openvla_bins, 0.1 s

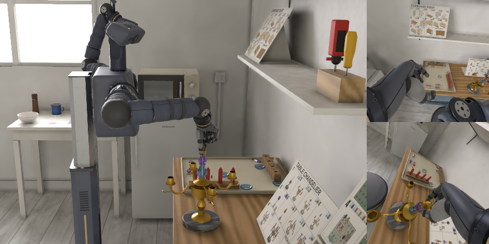R 75 107 1581, -1 96 27, 31 -25 92, 11, tips 15 29 124, 15 66 125, 7 45 63, -10 43 56, -22 42 51. L -257 -432 2124, 24 90 -37, -93 10 -36, 27, tips 15 -18 124, 15 -76 125, 6 -44 74, -10 -40 66, -21 -39 59. Base. Camera 829, 1 -96 -26

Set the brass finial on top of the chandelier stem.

128 129 128 126 128 129 0 128 128 128 128 128 128 128 128 128 128 128 128 128 128 128 128 128 128 128 128 128 72 128 128 128 128 128 128 128 128 128 128 128 128 128 128 128 128 128 128
